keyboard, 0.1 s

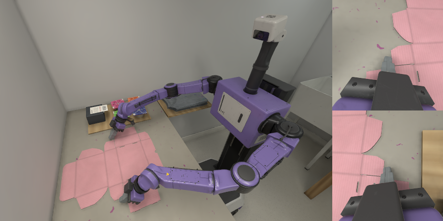R -323 724 656, -47 81 -35, -60 0 80, 0. L -167 724 292, -63 77 -10, -15 0 99, 0. Base. Camera 1562, 2 61 79, 100 -3 0

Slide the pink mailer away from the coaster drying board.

R> d4 w2 L> d5 w3
